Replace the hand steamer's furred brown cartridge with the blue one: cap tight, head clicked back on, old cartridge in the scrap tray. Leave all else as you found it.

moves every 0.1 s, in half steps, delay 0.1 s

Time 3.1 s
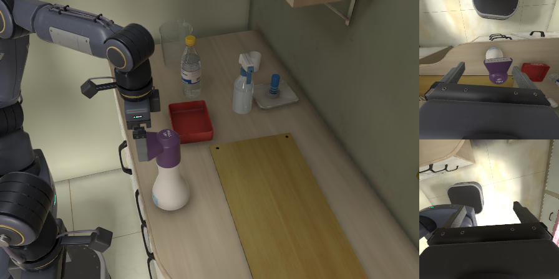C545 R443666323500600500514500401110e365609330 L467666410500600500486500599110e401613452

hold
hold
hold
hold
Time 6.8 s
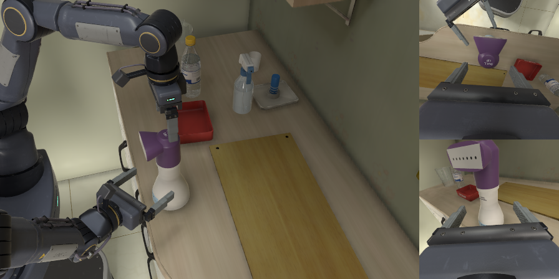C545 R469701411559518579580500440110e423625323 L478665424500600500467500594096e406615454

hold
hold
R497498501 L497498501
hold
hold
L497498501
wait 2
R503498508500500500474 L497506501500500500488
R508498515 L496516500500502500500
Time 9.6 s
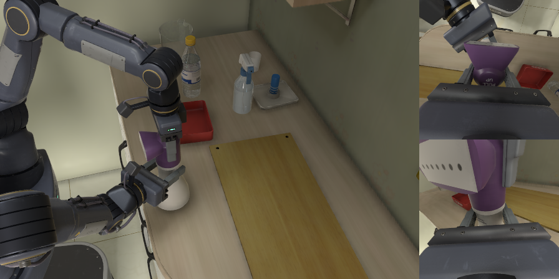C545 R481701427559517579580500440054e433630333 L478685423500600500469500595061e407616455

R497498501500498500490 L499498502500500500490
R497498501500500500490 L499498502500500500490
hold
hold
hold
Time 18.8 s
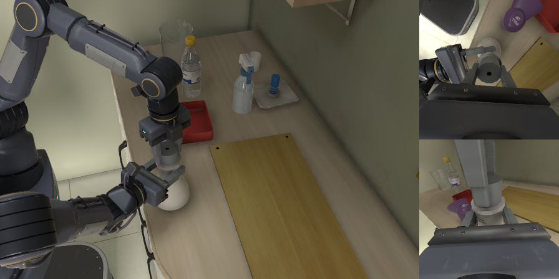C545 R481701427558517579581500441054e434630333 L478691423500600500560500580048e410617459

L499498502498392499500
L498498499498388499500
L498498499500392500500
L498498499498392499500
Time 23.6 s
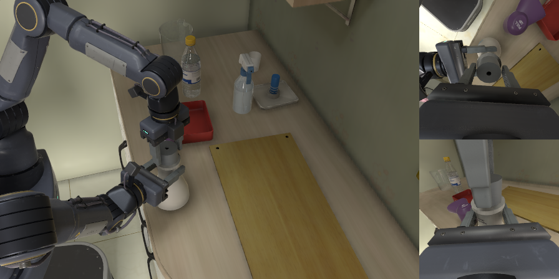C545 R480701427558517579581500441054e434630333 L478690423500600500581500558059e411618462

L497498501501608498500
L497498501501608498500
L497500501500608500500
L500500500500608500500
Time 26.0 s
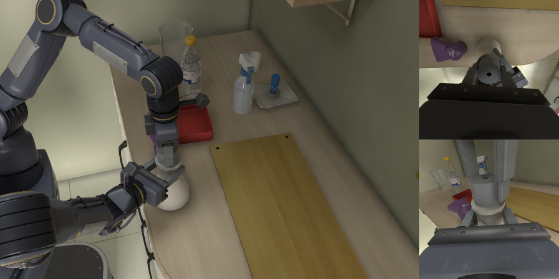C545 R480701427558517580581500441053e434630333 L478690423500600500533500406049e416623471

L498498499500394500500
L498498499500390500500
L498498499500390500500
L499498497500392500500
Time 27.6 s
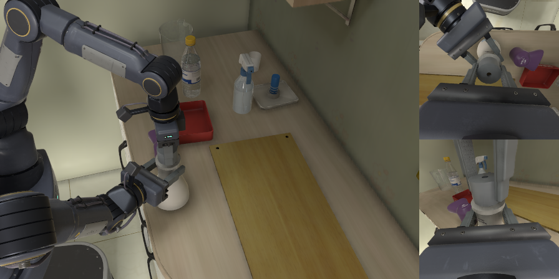C545 R480701427558517580581500441053e434630333 L477690423499600500459499591049e407616454

L502498501499388497500
L502498501499390497500
L502498501501388498500
L502498501501390498500
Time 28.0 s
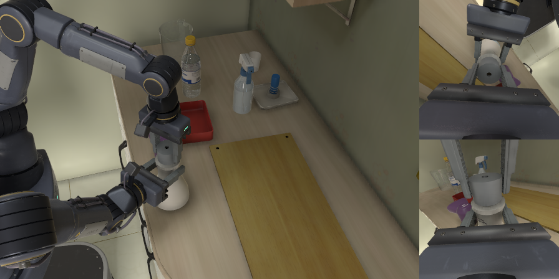C545 R480701427558517580581500441053e434630333 L477690423499600500405499533049e405615448

L501498503499390497500
L501498503501392498500
L501498503501406498500
L499498502501430498500
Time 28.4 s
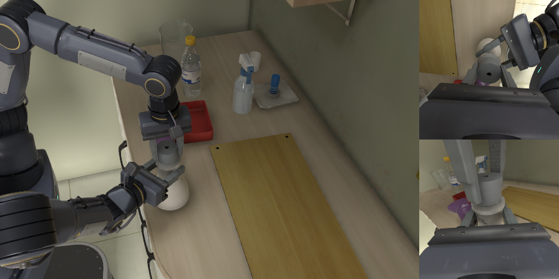C545 R480701427558517580581500441053e434630333 L477690423500600500409500458049e403615443

L499498502501458498500
L499498502501484498500
hold
hold
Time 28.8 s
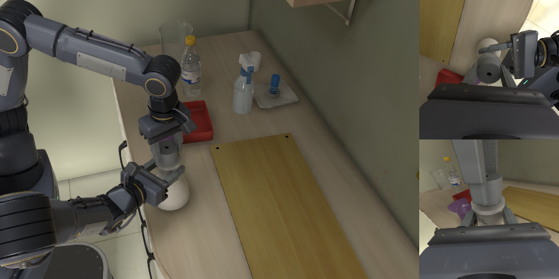C545 R480701427558517580581500441053e434630333 L478690423500600500419500441049e403615441

L499498502501500498510
hold
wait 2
L497500501500510500500
L497500501500532500500
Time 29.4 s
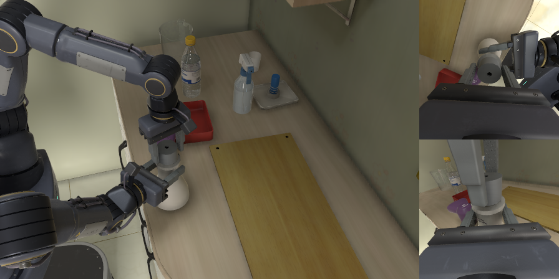C545 R480701427558517580581500441053e434630333 L478689423500600500419500442059e403615442

L499498502500558500500
L497498501500586500500
L497498501500602500500
L497498501500608500500
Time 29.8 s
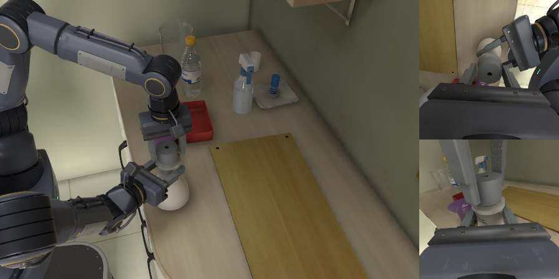C545 R480701427558516580581500441053e434630333 L478690423500600500401500488059e404615446

L499500502500608500500
L499500502500610500500
L497498501500608500500
L497498501500608500500
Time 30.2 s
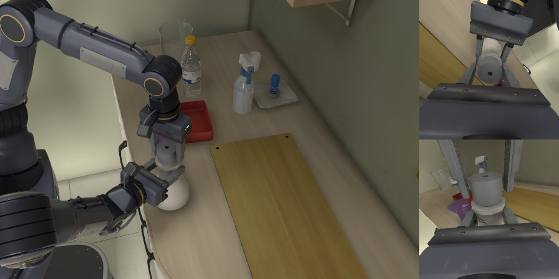C545 R480701427558517580581500441053e434630333 L478690423500600500423500564059e406615452

L497500501500608500500
L497500501500610500500
L497498501500608500500
L499498502500610500500
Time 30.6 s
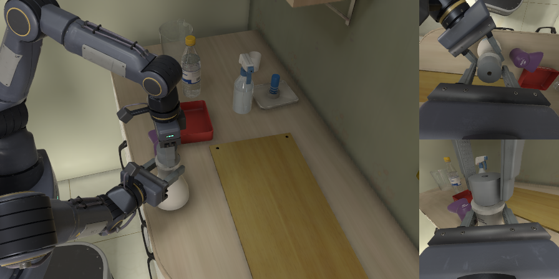C545 R480701427558517580581500441053e434630333 L478690423500600500493500600059e408616457

L500498500500610500500
L498500499500608500500
L497500501500608500500
L497500501500608500500
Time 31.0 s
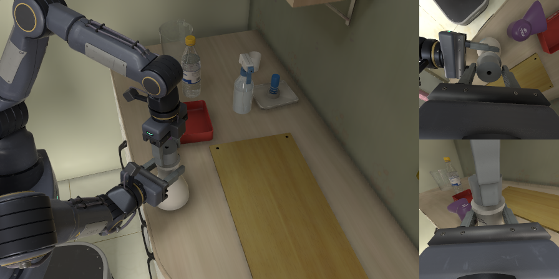C545 R480701427558516580581500441053e434630333 L478690423500600500568500573059e411618462

L497498501500608500500
L497498501500608500500
L499500502498610499500
L500500500498608499500
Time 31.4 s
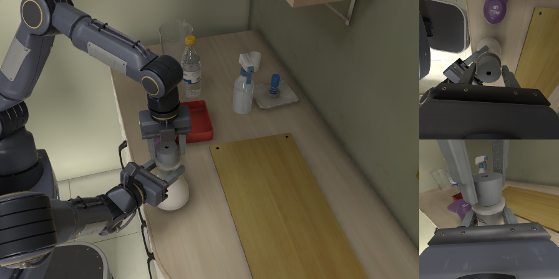C545 R480701427558516580581500441053e434630333 L478689423500600500600500501059e413620466

L498498499501610498500
L497498501501608498500
L497500501500610500500
L499500502500610500500
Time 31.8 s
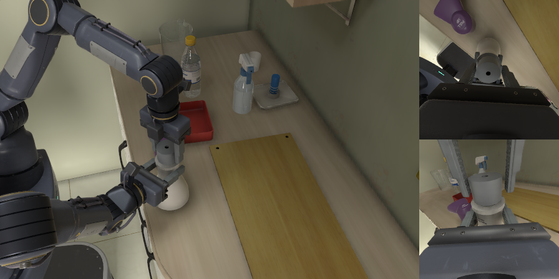C545 R480701427558516580581500441053e434630333 L478690423500600500570500428059e415623470

L499498502500600500500
L497498501500582500500
L498500499500556500500
L498500499500528500500
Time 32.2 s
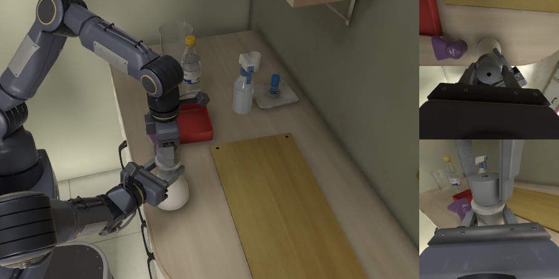C545 R480701427558516580581500441053e434630333 L478690423500600500510500400059e417625473

hold
hold
L499498502501500498460
L499498502501500498460
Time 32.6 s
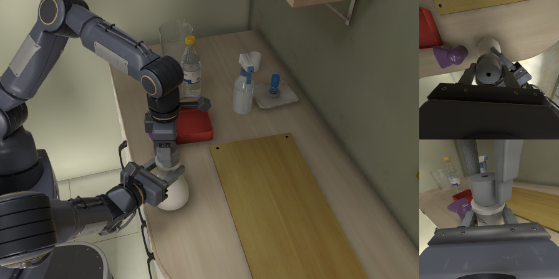C545 R480701427558516580581500441053e434630333 L478690423500600500502500400059e417625473

L497498501498500499460
hold
L498498499500500500460
L498498499500500500490
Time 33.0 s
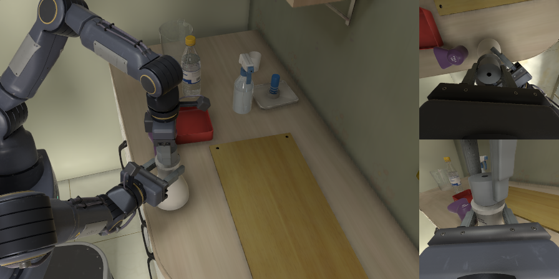C545 R480701427558517580581500441053e434630333 L478690423500600500502500400050e417625473

L497498501500490500490
L498498499500468500490
L498498499500442500500
L498496499500416500500
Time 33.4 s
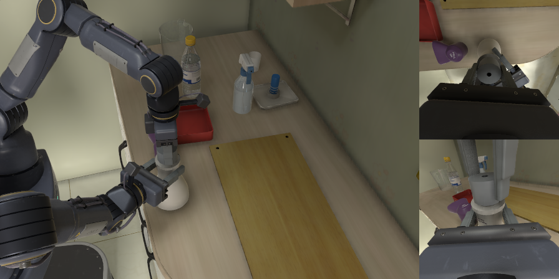C545 R480701427558517580581500441053e434630333 L478690423500600500524500403050e416624472

L498496499500396500500
L498494499500390500500
L498494499498390499500
L499494497498392499500
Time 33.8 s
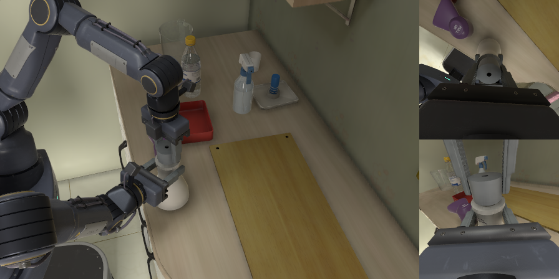C545 R480701427558517580581500441053e434630333 L478689423500600500585500448050e414621468

L499494497498390499500
L499494497498390499500
L499494497498390499500
L500494496498392499500
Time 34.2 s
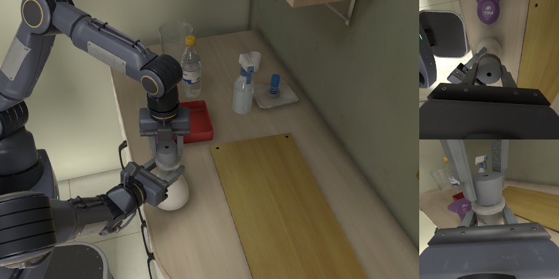C545 R480701427558517580581500441053e434630333 L477689424500600501596500527050e411619464

L502494496498392499500
L502494496498390499500
L502494496499390497500
L501494498499388497500
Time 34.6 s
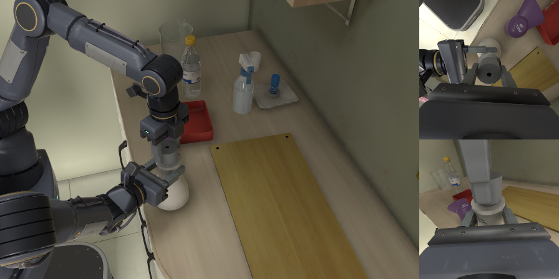C545 R480701427558517580581500441053e434630333 L477689423499600501547500588050e409617459

L503494499499390497500
L503494499499392497500
L503494499499390497500
L503494499499392497500
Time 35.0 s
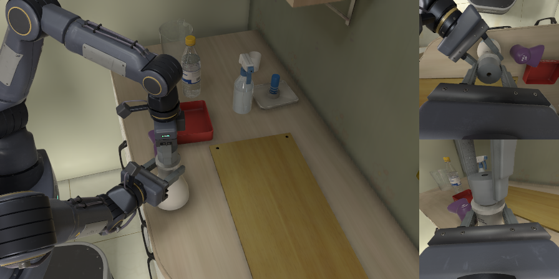C545 R480701427558517579581500441053e434630333 L477689423499600500468500595050e407616455

L502494501499390497500
L502494501501390498500
L502494501501390498500
L502494501501390498500
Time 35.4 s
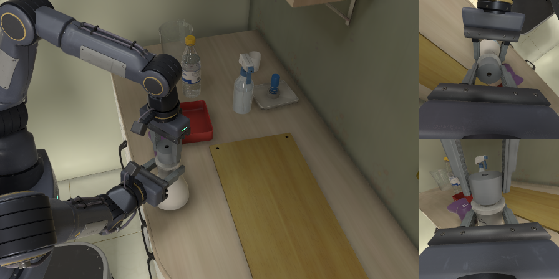C545 R480701427558517580581500441053e434630333 L477689423499600500409499542050e405615450

L501494503501390498500
L501494503501392498500
L501494503501400498500
L499494502501418498500
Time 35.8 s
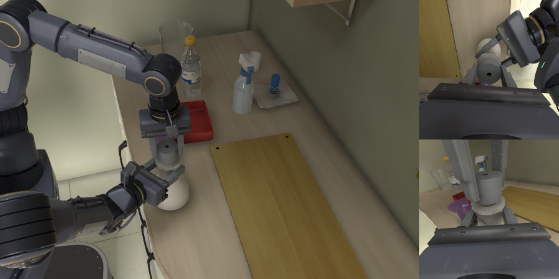C545 R480701427558517580581500441053e434630333 L478689423500600499406499465050e404615444

L499494502501440498500
L499498502500472500500
hold
L497500501500500500500
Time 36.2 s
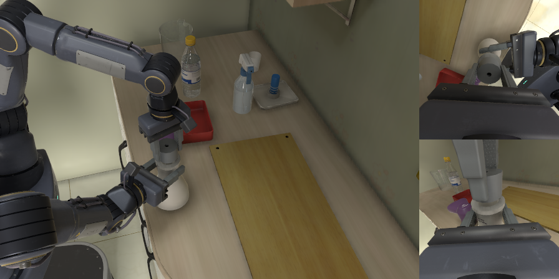C545 R480701427558517580581500441053e434630333 L478688423500600500419500441050e403615442

hold
L497496501
L497488501
L497478501
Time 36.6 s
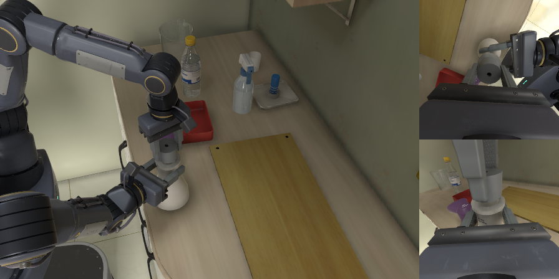C545 R480701427558516580581500441053e434630333 L478687423500600500419500441050e403615442

L499466502
L499464502
L497470501
L497480501
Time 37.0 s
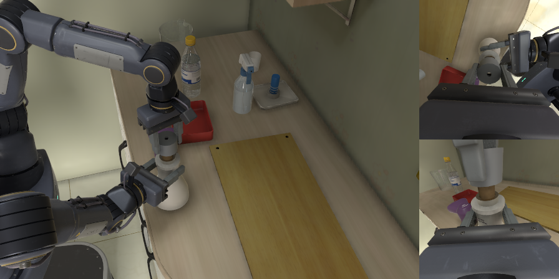C545 R480701427558516580581500441053e434630333 L478681423500600500419500441050e402614443

hold
hold
hold
hold
L505494494
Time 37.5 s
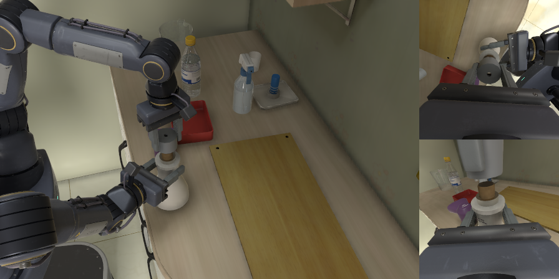C545 R480701427558516580581500441053e434630333 L478680423500600500419500441050e402614443

L516492486
L534498472500502500500
L547508459
L557526452500504500500
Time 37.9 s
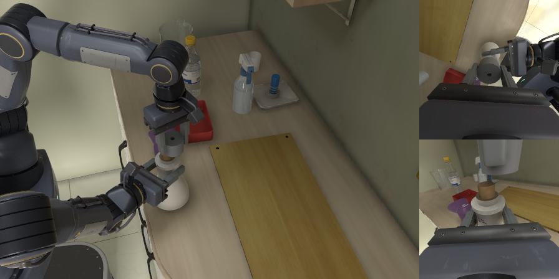C545 R480701427558517579581500441053e434630333 L485680417500600500419500442050e409620438

L557546452
L550564458500504500500
L542574465501504498500
L535582470499504497500
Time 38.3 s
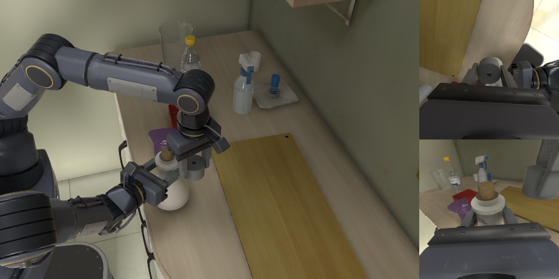C545 R480701427558517579581500441053e434630333 L496693408499600501417500444050e422632431

L527586478498504499500
L519590485498504499500
L512594490
L507588495501504498500
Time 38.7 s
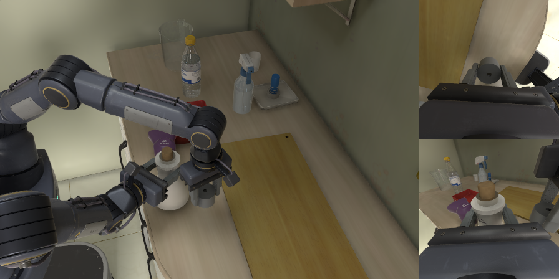C545 R480701427558517579581500441053e434630333 L501713404500600500416500446050e428641427

L504578497
L500562500
L497542501
L497524501
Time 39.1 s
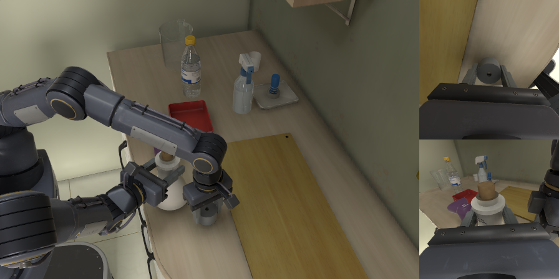C545 R480701427558517579581500441053e434630333 L502727403500600501415500448050e430645426

L499510502
L499504502
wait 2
L497500501500500500516
hold
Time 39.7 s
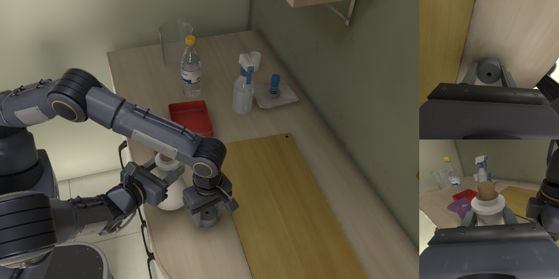C545 R480701427558517579581500441053e434630333 L502728403500600500415500448050e430646426

hold
hold
hold
hold
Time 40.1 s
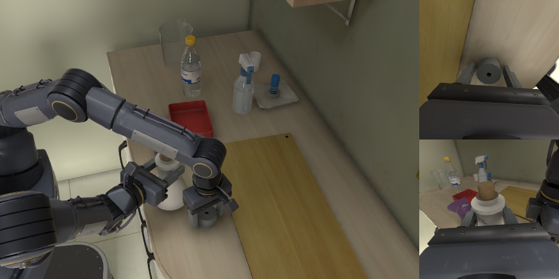C545 R480701427558517580581500441053e434630333 L502729403500600501415500448066e430646425

L499492502
L499480502
L499462502500500500480
L497440501
L496420503500502500500
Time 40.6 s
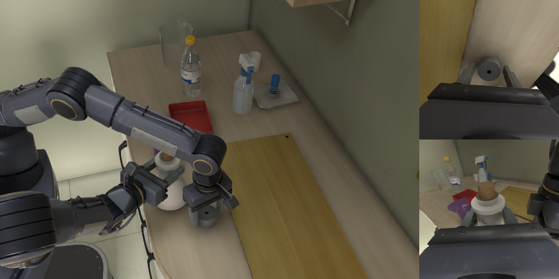C545 R480701427558517580581500441053e434630333 L502723403500600501415500448065e429644426

L493406505498504499500
L485404513500504500500
L476398517500504500500
L467404526500504500500
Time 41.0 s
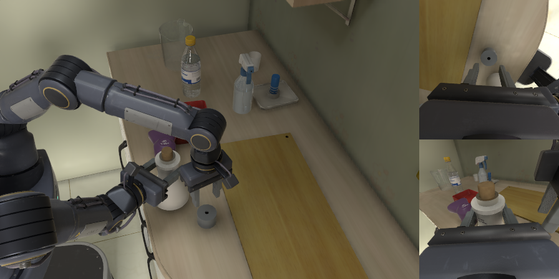C545 R480701427558517580581500441053e434630333 L500703405500600500413501450046e424636429

L458412535500504500500
L447424543499506502500
L438438552
L435458555500504500500
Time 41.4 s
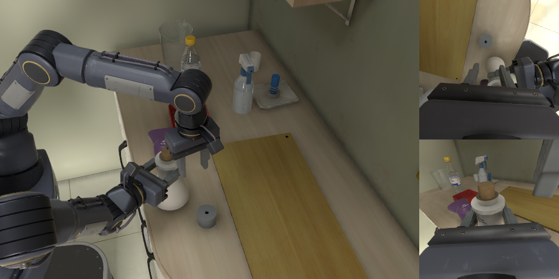C545 R480701427558516580581500441053e434630333 L490685413500600500412500453046e413622437

L438486552502504501500e440454531
L451512540502504501500
L468532524
L482536513
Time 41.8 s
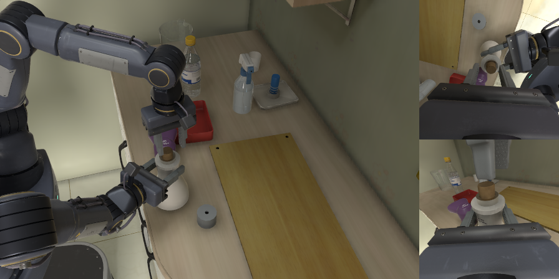C545 R480701427558516580581500441053e434630333 L479684422500600500410500456046e403615442

L493528505
L499516502
hold
hold
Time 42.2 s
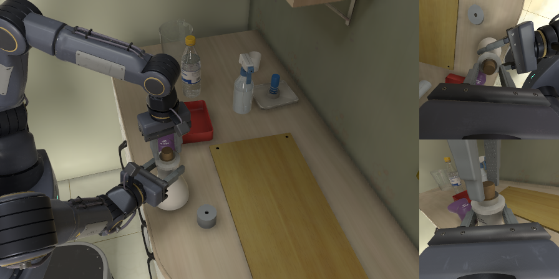C545 R480701427558516580581500441053e434630333 L477689423500600500410500456046e403615442

hold
L497498501500500500460
L497498501500500500460
L497500501500500500460
hold
L499498502498500499468
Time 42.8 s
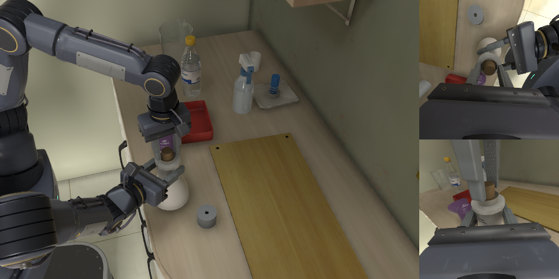C545 R480701427558516580581500441053e434630333 L477689423500600501410500456027e403615442

L499498502
L499494502
R500506500 L499488502
R500508500 L497472501
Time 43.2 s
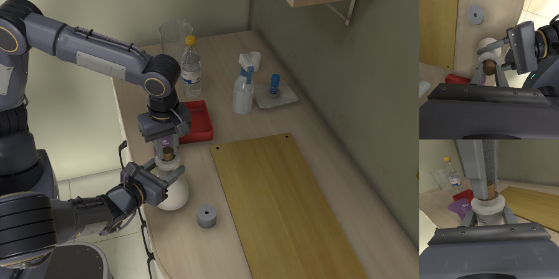C545 R480701427558516580581500441053e434630333 L477689423500600500410500456026e403615442

L497454501
R500510500 L497442501
L499430502
R500508500 L499428502
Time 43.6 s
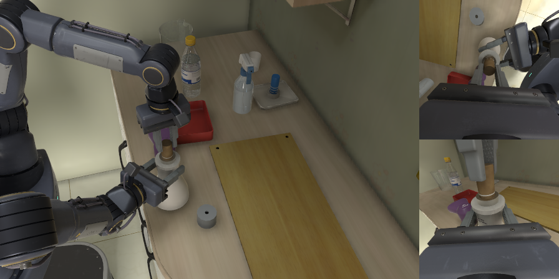C545 R480701427558516580581500441053e434630333 L477680423500600500410500456026e401614443

R500506500 L497436501
L497450501
R500502500 L497468501
L499486502
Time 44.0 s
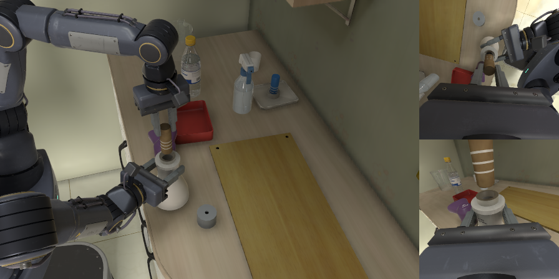C545 R480701427558516580581500441053e434630333 L477669423501600500410500456026e401614444

hold
hold
hold
L498498513496498498500
L499494529493494496500
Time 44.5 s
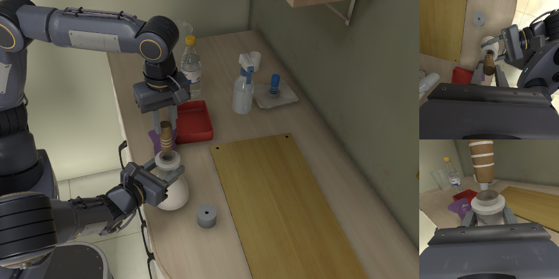C545 R480701427558516580581500441053e434630333 L477668423500600500410500456026e401614444

L500494554486488493500
L502498572479484488500
L502504590474482485500
L501508592475482483500
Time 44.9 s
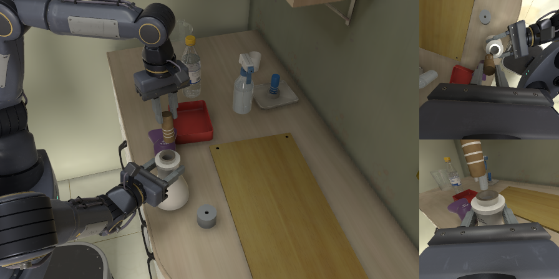C545 R480701427558516580581500441053e434630333 L478668436508599488415500447026e394610456

L504514596475480483500
L504516591476480481500
L505522594477478479500
L504528596477478479500
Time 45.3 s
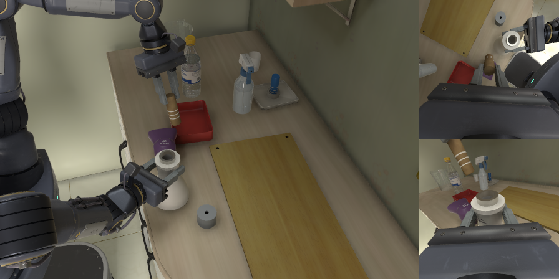C545 R480701427558516580581500441053e434630333 L479671456524593472424500435026e386608470

L506534592478480478500
L506538588478480478500
L505546580480480477500
L505554576481480475500
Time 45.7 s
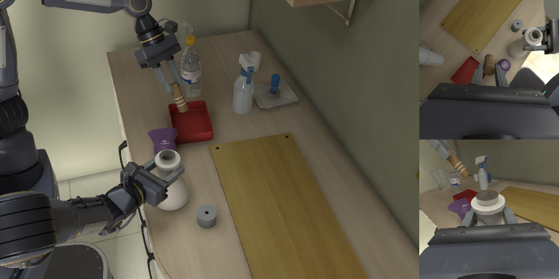C545 R480701427558516580581500441053e434630333 L480680476544582462435500424026e382609479

L505564567481480475500
L506570556483480476500
L505574543485480477500
L503570530487482478500
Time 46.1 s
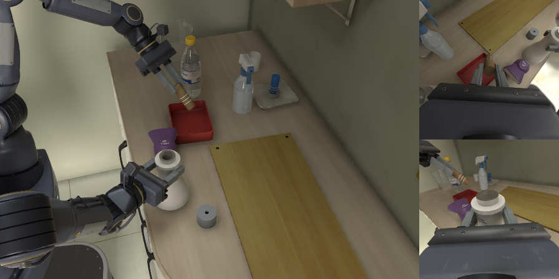C545 R480701427558517580581500441053e434630333 L481694489563567461447500415026e386612485

L502554519491486482500
L502536510495490488500
L499516502498496495500
L498504499499500497500
